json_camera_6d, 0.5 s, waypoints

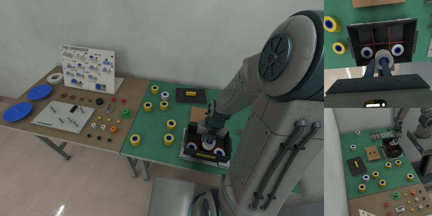R 207 150 690, 0 65 76, 97 17 -15, 20. Base. Camera 1570, 0 -65 -76
{"arm": {"position": [0.207, 0.150, 0.690], "rotation": [0.228, -0.745, 0.627, 0.974, 0.171, -0.151], "gripper": 0.020}, "base": [0.000, 0.000, 0.000]}

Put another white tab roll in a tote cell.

{"arm": {"position": [0.212, 0.185, 0.731], "rotation": [0.226, -0.746, 0.626, 0.974, 0.173, -0.145], "gripper": 0.019}, "base": [0.000, 0.000, 0.000]}
